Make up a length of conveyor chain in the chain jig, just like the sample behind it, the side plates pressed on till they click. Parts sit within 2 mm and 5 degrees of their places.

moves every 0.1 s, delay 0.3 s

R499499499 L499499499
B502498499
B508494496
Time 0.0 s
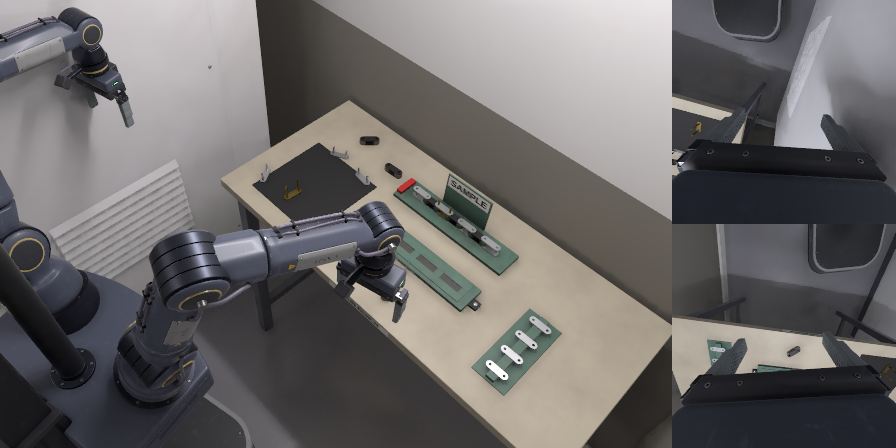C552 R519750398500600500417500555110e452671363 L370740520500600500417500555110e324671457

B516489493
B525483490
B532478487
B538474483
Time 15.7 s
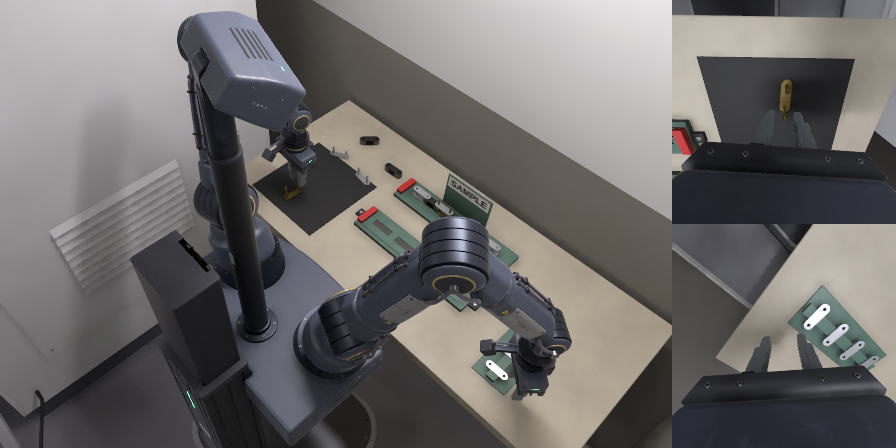C552 R595791374500600500502500600037e544673372 L478799520500600500437500578026e440673498

hold
hold
L499500499500500500474
hold
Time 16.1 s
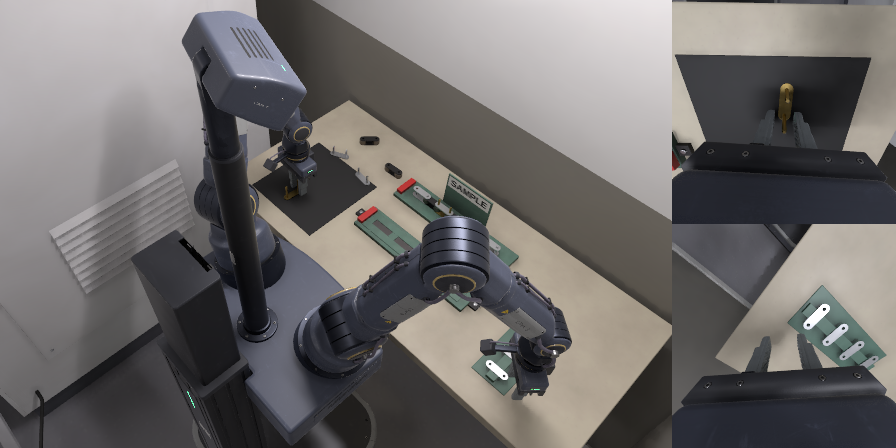C552 R595791374500600500502500600037e544673372 L479805521500600500437500578026e447677504

hold
hold
hold
hold
hold
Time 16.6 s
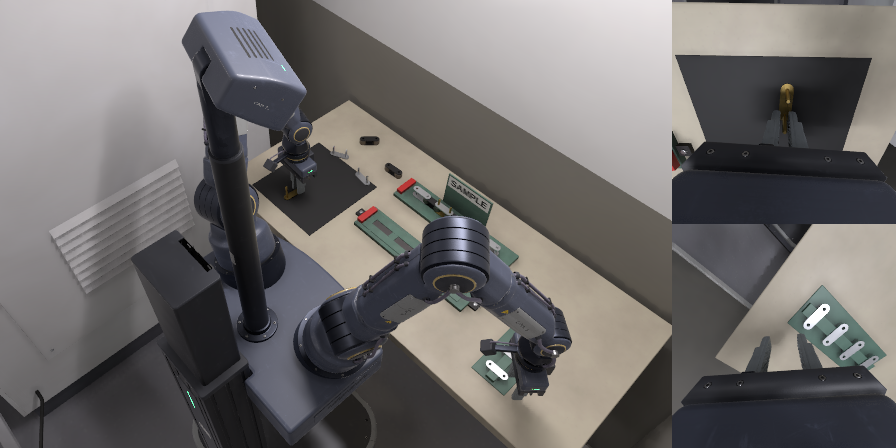C552 R595791374500600500502500600037e544673372 L479806521500600500437500578005e448677504

hold
L499494500
L503488498500502500500
L519483486500512500500
L538481472499522500500
L548484465498528500500
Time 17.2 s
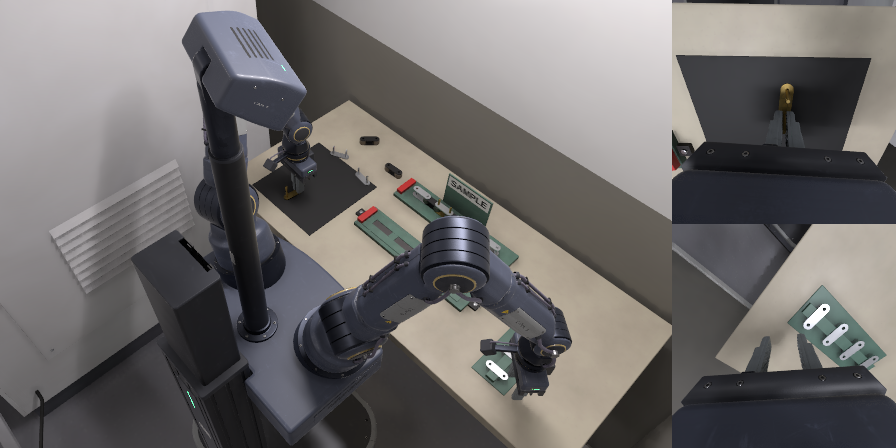C552 R595791374500600500502500600037e544673372 L479804521500600500437500578005e446676503

L549490464497529500500e523505505
L550493463497528501500e529507507
L550492463498528501500
L548492464498528500500
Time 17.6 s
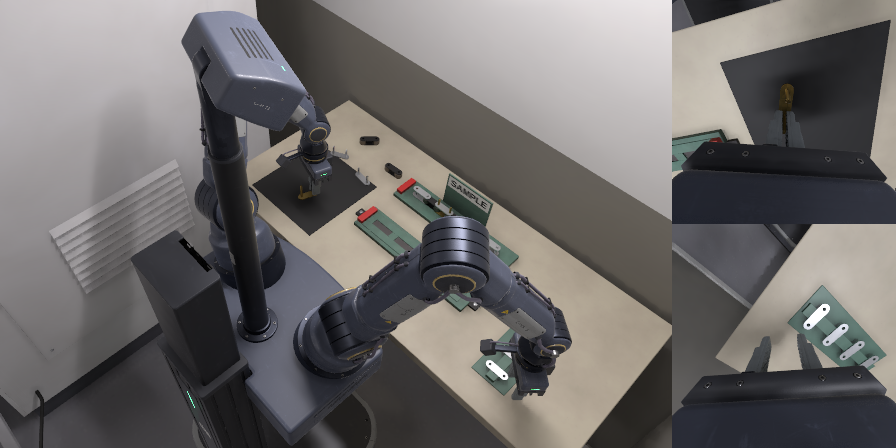C552 R595791374500600500502500600037e544673372 L493797511500600499462501592005e449675500

L550493463498529500500
L550493464498528501500
L549493465498528501500
L549494465499528501500
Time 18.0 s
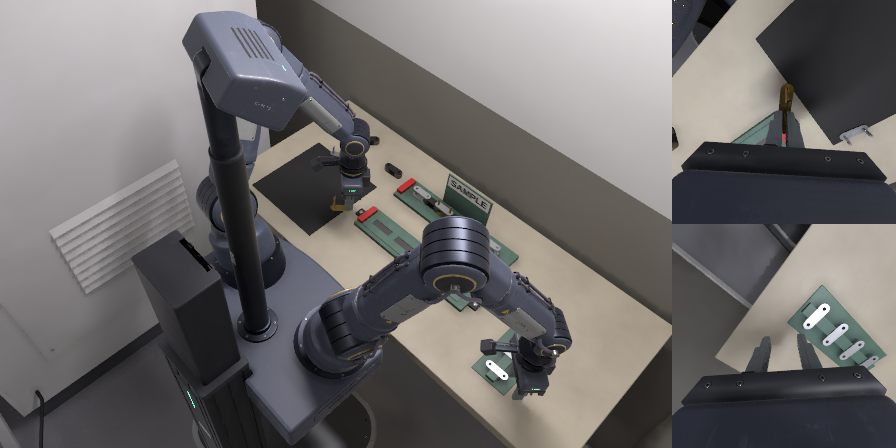C552 R595791374500600500502500600037e544673372 L518794493496600496510504599005e468680502

L547497466499527501500
L538506472499525501500
L527515481499521501500
L514518490500512500500
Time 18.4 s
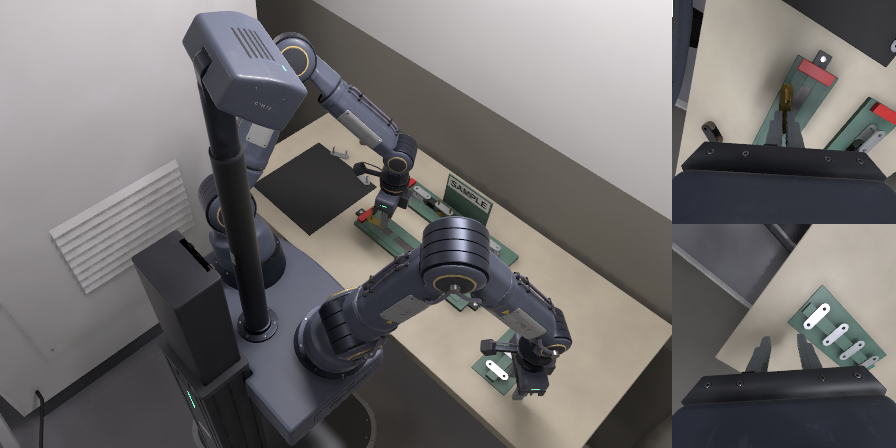C552 R595791374500600500502500600037e544673372 L537791479492600496546507589005e482685500

L503515497500504499500
L498508500
hold
L499499501
